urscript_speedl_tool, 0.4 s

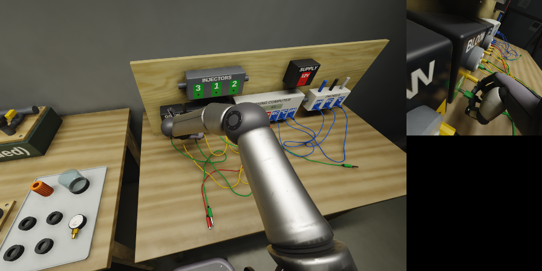R -38 546 497, -14 88 46, 98 7 16, 3, tips 11 27 90, 15 48 92, 5 38 53, -9 36 47. Base. Head -12 48. Camera 603, 0 74 67, 100 0 0

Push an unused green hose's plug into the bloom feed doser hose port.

speedl(in_tool([0.023, -0.004, 0.007, 0.00, 0.00, 0.00]), a=5)
rq_move(255)
set_thumb([0.005, 0.014, -0.013])
set_index([0.005, -0.012, -0.017])
set_middle([0.000, 0.000, 0.000])
set_ring([0.000, 0.000, 0.000])
set_base([0.000, 0.000, 0.000])
set_head([0.00, 0.00])
